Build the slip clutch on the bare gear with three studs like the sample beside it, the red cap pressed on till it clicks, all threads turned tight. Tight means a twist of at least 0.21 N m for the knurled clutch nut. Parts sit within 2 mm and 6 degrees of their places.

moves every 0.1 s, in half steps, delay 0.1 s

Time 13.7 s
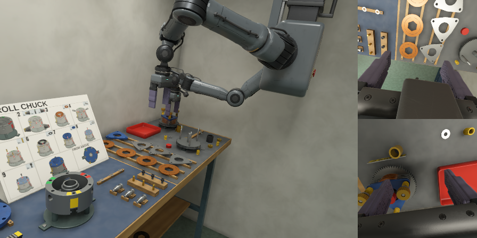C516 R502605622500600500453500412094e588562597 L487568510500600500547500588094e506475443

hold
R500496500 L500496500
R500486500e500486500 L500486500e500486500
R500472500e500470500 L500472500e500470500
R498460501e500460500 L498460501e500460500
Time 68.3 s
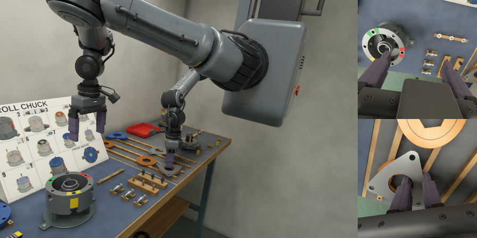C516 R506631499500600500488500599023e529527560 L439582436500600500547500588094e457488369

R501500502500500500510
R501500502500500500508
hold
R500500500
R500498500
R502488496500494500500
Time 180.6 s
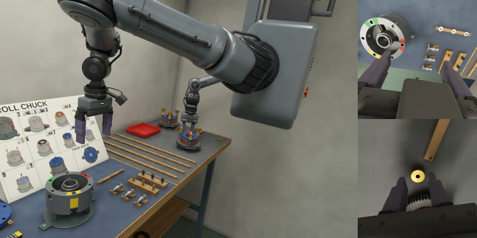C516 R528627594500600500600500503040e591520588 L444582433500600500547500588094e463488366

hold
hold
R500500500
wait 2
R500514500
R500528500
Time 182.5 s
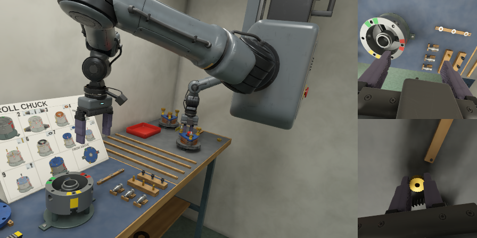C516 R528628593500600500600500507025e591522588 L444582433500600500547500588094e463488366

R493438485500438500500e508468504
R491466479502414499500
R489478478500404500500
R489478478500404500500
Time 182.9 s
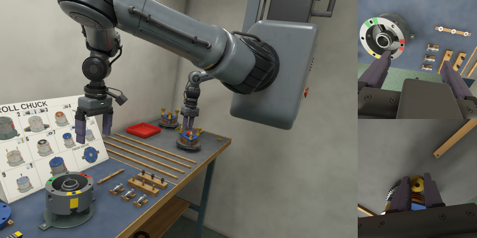C516 R526616590500600500583500556025e593515588 L444582433500600500547500588094e463488366

R488476479500404500500
R486476477500404500500e487480500
R488476476500404500500e489478499
R489478478500404500500e490482501
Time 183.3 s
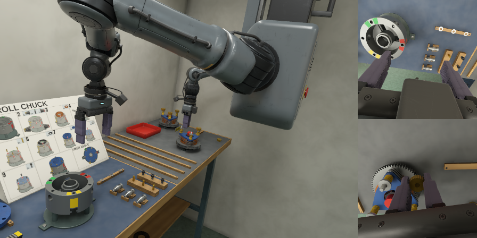C516 R524611585500600500524500597025e591511588 L444582433500600500547500588094e463488366

R489478478499404498500e486484499
R489476478500404500500e487480497
R489476478500402500500
R491478479500404500500
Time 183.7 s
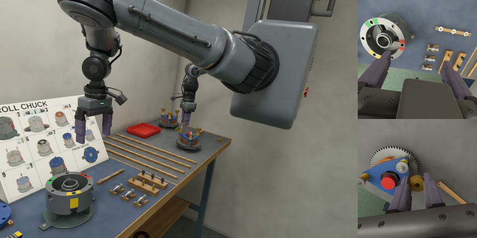C516 R521606580500600500452500588025e588507588 L444582433500600500547500588094e463488366

R489478478500404500500
R488476476500404500500
R489480478500406500500
R490488482500414500500e483482496
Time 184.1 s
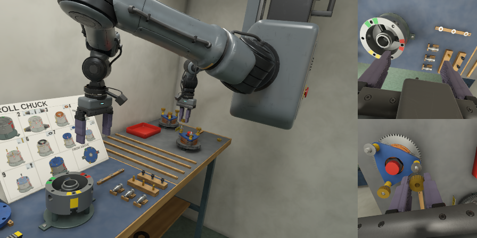C516 R519601575500600500406500533025e586504588 L444582433500600500547500588094e463488366

R493510488500442500500
R495528494500472500500
R500524497
R500506500500498500500
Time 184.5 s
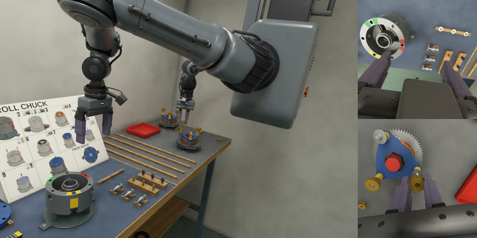C516 R518604572500600500400500497025e583503587 L444582433500600500547500588094e463488367

hold
R500500500
R500502500
R500506500500498500500
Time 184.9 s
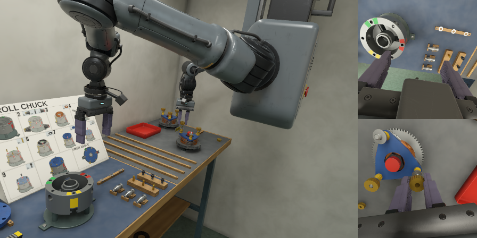C516 R518604572500600500400500496025e582503587 L444582433500600500547500588094e463488367

R498512501
R498514501
R500512500
R500512500
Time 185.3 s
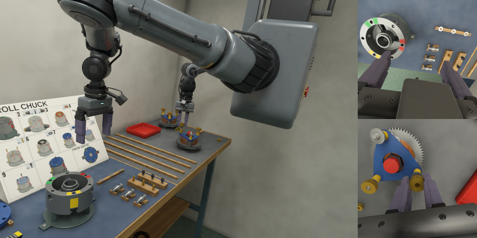C516 R518607573500600500400500495025e581504587 L444582433500600500547500588094e463488367

R500512500500508500500
R500508500500550500500
R498502501500594500500
R498502501501614502500
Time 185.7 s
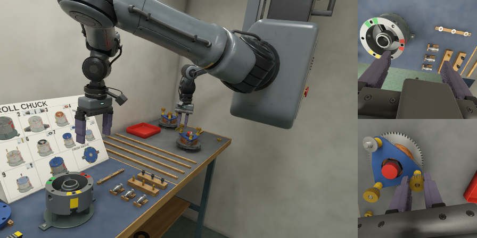C516 R518608573500600500402500521025e581506587 L444582433500600500547500588094e463488367

R498502501501618502500e507510502
R498502501500620500500
R498502501500620500500
R498502501501620502500
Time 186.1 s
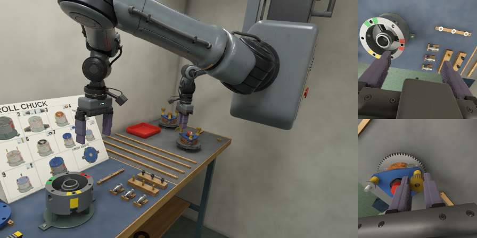C516 R518608572500600500455500589025e582508587 L445582433500600500547500588094e463488366

R498502501501620502500e504510502
R498502501500618500500
R498502501500618500500
R498502501500620500500
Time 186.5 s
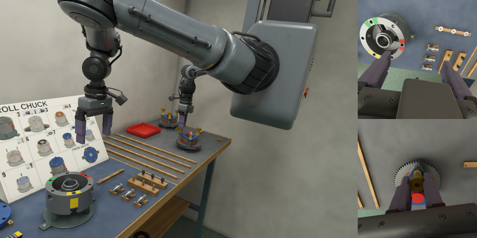C516 R518608572500600500541500591025e583511588 L445582433500600500547500588094e463488366

R498502501500620500500e503508500
R498502501500620500500
R498502501500612500500
R498502501500570500500
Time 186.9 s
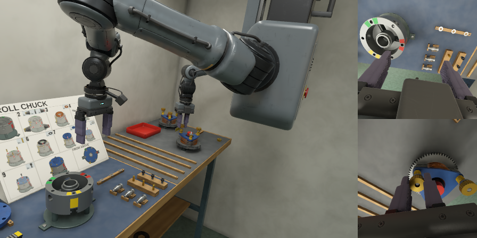C516 R518609572500600500597500525025e584513588 L444582433500600500547500588094e463488366

hold
hold
R498500501500502500500
hold
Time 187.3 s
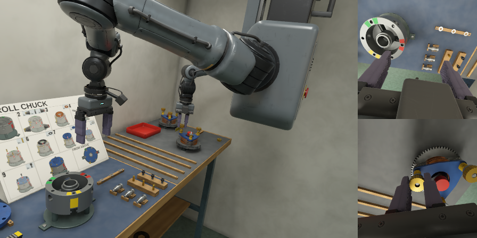C516 R518609572500600500600500505025e585515588 L444582433500600500547500588094e463488366

hold
R498502501500500500510
R498502501500500500506
hold
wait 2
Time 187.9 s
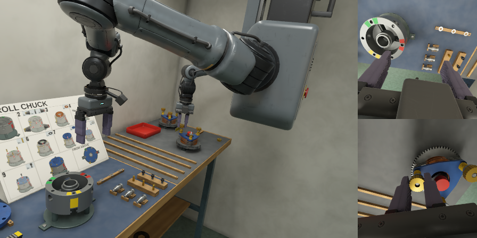C516 R518609573500600500600500505032e585515588 L444582433500600500547500588094e463488366

hold
R502498496500498500500
R498498478500490500500
R496500464500482500500
